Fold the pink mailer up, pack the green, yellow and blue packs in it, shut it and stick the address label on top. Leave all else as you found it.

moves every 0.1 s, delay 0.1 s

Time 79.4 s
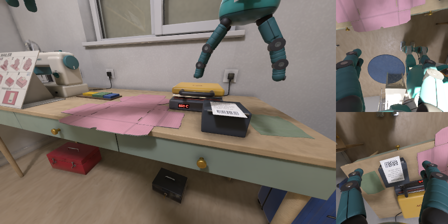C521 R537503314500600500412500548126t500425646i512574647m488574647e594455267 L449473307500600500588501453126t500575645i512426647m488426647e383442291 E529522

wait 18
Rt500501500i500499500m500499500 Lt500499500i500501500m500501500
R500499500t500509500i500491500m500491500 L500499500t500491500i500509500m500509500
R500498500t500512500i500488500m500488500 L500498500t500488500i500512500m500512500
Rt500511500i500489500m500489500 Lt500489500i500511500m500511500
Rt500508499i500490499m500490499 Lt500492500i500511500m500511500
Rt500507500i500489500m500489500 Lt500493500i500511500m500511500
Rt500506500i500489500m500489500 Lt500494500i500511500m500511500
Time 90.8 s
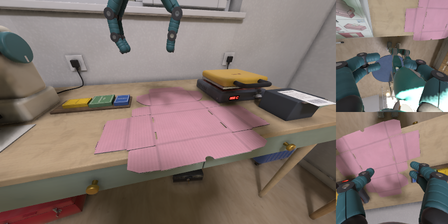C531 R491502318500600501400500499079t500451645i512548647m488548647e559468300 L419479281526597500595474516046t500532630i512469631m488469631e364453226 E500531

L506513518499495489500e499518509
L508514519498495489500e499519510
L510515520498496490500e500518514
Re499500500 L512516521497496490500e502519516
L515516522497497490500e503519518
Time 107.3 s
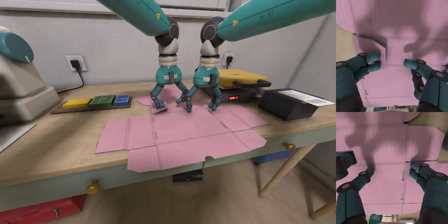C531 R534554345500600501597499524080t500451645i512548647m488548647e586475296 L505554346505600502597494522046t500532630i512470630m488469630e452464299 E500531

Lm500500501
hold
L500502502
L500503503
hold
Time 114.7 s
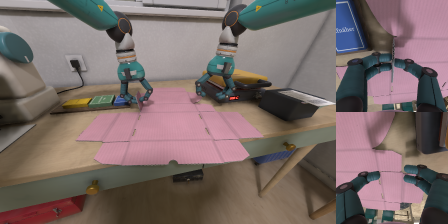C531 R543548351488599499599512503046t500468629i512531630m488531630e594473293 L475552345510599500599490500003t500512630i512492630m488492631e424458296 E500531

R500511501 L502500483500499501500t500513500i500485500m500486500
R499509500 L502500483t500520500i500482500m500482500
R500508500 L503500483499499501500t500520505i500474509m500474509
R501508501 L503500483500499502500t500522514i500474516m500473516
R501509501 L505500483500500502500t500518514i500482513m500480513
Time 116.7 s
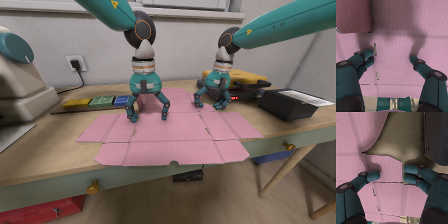C531 R543558352488599500599512504046t500468629i512531630m488531630e591479294 L487555327499600501600501502081t500549645i512451646m488451646e434452298 E500531

Rm500500501 Li500501501
hold
R499502501i500501501 Lm500502502
R497503500500499501500 L498511500
R494503499 L498513500m500503502
R492503500 Li500502501
R491504500i500501502 L498514500
R491504501i500500502m500500502 Lm500504502
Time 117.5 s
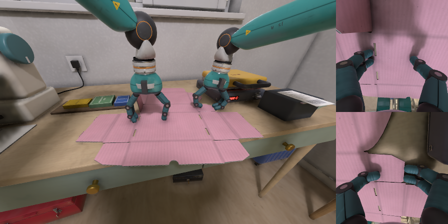C531 R541558352488599500599512505047t500468629i512532630m488531630e590479294 L487555327499600501600501502081t500549645i512451646m488451646e434452298 E500531

R490503501
R491500501 Li500503501m500505502
R492496500i500496501m500496501
R493491500i500494500 Lm500506502
R492486501i500493499m500493499
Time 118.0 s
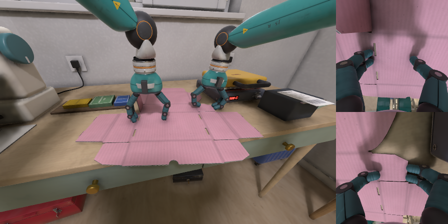C531 R540556351489599500599511505051t500468629i512536633m488536633e590478295 L487555327498600500600502502081t500549645i512451647m488450646e434452298 E500531

R489481501i500491498m500492498 Li500504501
R485479501i500490497m500491497 Lm500506502
R481480500m500490497 Lt500498500i500503500m500504500
R478483500i500489496m500489496 Lt500494500i500505500m500506500
R482491500i500489497m500489497 Lt500491500i500508500m500508500
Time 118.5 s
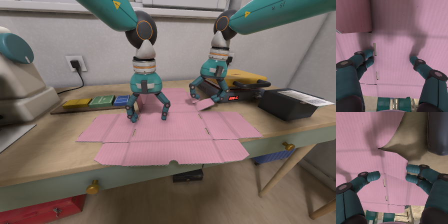C531 R536546351489599500599511505050t500468629i512535631m488535631e588472296 L487555327498600501600502502081t500549645i512451647m488450646e434452298 E500531

R488499500i500490498m500490498
Ri500492499 Lt500493501i500507501m500507501
Lt500495501i500506501m500506501
Ri500497502m500498502 Lt500497501i500504501m500505501
R496507500i500499503m500500503 Lt500498500m500504501
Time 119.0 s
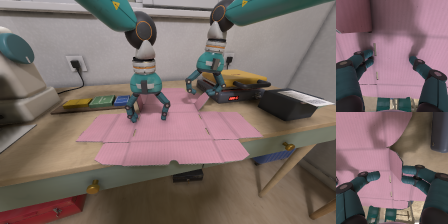C531 R534543351489599500599511505041t500468629i512526627m488525627e588472296 L487555327499600501600501502080t500547645i512451646m488450646e434452298 E500531

R504509501i500501503m500501503 Lt500499500i500503501
R514513501499500502500i500502504m500502504 Lm500503501
R516517501i500502503m500503503 Lt500500501
R513518501i500502502m500502502
R510519502500499500500m500502501 Li500502500
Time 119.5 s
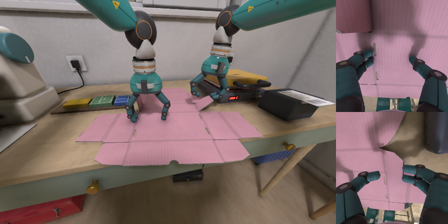C531 R539548351487599499599513505044t500468629i512529631m488529631e592474294 L487555327499600501600501502080t500547645i512451646m488450646e434452298 E500531

R508519502i500501500m500502500 Lt500501500m500502501
R504519502500500499500i500502499m500502499
R500517501 Li500502501
R495512501
R490505501
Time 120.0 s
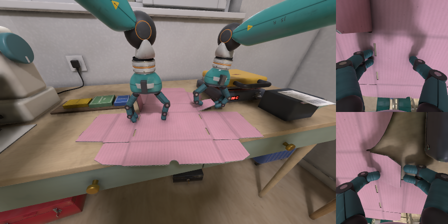C531 R542557351488599500599512505046t500468629i512531631m488531631e590479294 L487555327499600501600501502080t500548645i512451646m488450645e434452298 E500531

R486500501
R485497501500500501500
R488491501500500504500
R491482501500500507500
R489479501499500508500
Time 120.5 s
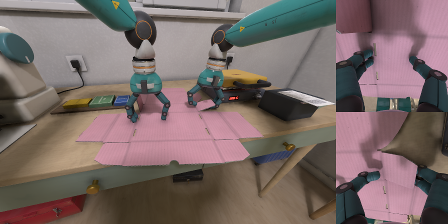C531 R535554351484599500599516505046t500468629i512531631m488531631e590478295 L487555327499600501600501502080t500548645i512451646m488450645e434452298 E500531

R484481501499500506500
R479486500 Li500502501
R476490500500500500500e487491506
R474496500500500498500
R473501501500500496500i500499500m500499500
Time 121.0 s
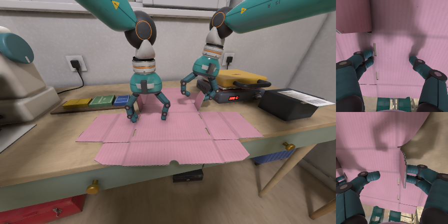C531 R525545350478598499597522505047t500468629i512532631m488532631e585474297 L487555327499600501600501502080t500547645i512451646m488450646e434452298 E500531

R474508501500500494500
R475512500500500492500
R478517500500500491500i500498499
R482520501501500491500
R489516501501500494500
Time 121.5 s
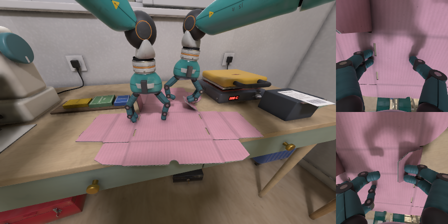C531 R512551350491600500599509505046t500468629i512531631m488531631e568476300 L487555327499600501600501502080t500547645i512451646m488450646e434452298 E500531

Ri500500501
Ri500501500
hold
hold
hold
R500503502m500500499
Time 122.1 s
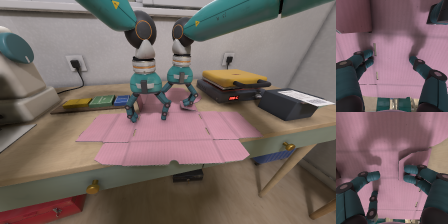C531 R510553350495600501600505505046t500468629i512531630m488531631e566477300 L487555327499600501600501502080t500548645i512451646m488450646e434452298 E500531

hold
R500503502
hold
Ri500500501m500500501
hold
hold
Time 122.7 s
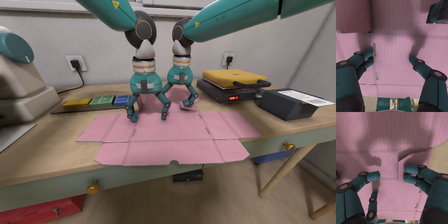C531 R511554350495600501600505505046t500468629i512531630m488531630e565477300 L487555327499600501600501502080t500548645i512451646m488450646e434452298 E500531

hold
R500497502
R500486502
R499476501
R499473501
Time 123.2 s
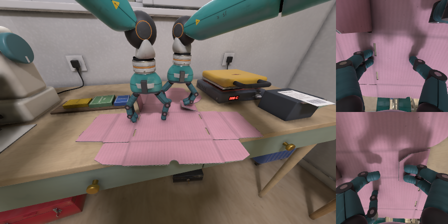C531 R511549350495600501600505505046t500468629i512531631m488531631e567474300 L487555327499600501600501502080t500548645i512451646m488450646e434452298 E500531

R501475497500504500500
R503481485501514501500
R506489474502523503500
R508496468502527504500
R508501465502529504500
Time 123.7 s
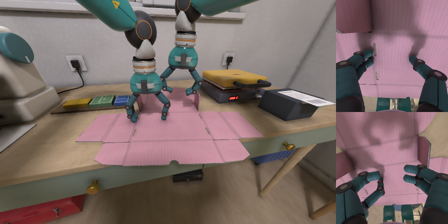C531 R512539342492600505598508482046t500468629i512531631m488531631e580467299 L487555327499600501600501502080t500548645i512451646m488450646e434452298 E500531

R507503464502531503500
R506503464502531503500
R507503465502530504500
R507503465502530504500
R507502465502531504500e512498495
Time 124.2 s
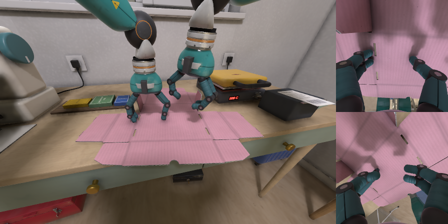C531 R517539322491598515572517433046t500468629i512531631m488531631e593465295 L487555327499600501600501502080t500548645i512451646m488450646e434452298 E500531

R507502464502531503500
R506502464503531503500
R506503465503531504500
R506503465502531504500
R506502471501526503500
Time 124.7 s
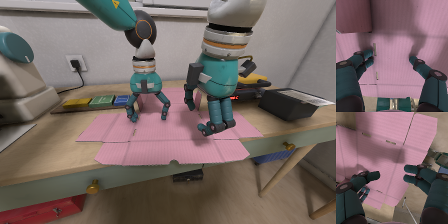C531 R521540302496597525523525406046t500468629i512531631m488531631e595468293 L487555327499600501600501502080t500547645i512451646m488450646e434452298 E500531

R503501485501514501500
hold
hold
R500501502499500500500
R499506500502500500500
